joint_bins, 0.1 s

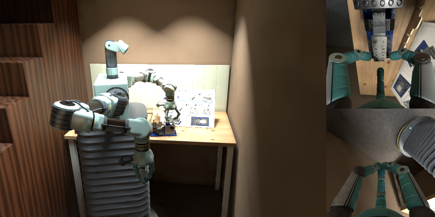R joints 67 124 -82 134 -114 86 84, 148 -518 170, 1 -1 -100, 14 99 0, 0, tips 0 -6 146, 7 6 146, -6 6 147. L joints 84 56 -97 125 -130 99 152, 393 254 108, 0 0 -100, -38 92 0, 42, tips 0 30 133, 25 -15 132, -25 -14 133. Torso joints 410. Base. Camera 107 -1402 810, 13 93 -34, 99 -14 -1

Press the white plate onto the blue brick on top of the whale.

128 128 128 128 128 128 128 0 128 128 128 128 128 128 128 128 128 128 128 128 129 128 128 129 63 128 124 128 125 130 128 131 131 128 128 128 128 128
